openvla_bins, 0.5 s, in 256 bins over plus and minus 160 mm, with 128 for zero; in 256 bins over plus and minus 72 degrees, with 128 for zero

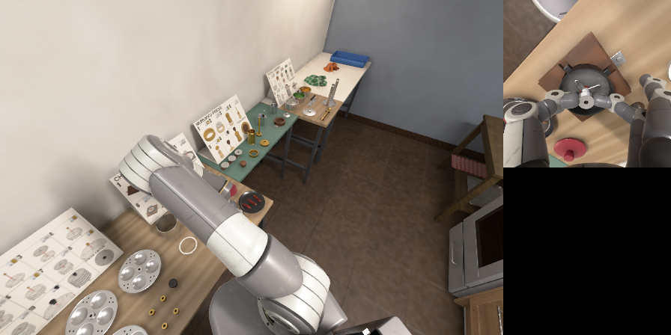R -122 269 1006, 0 68 74, -97 18 -16, 18, tips 0 -23 157, 30 94 176, 0 18 160, -30 94 176. Base. Camera 975, 0 -67 -74

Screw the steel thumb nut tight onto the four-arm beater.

129 127 129 129 192 197 5 128 128 128 128 128 128 128 128 128 128 128 128 128 128 128
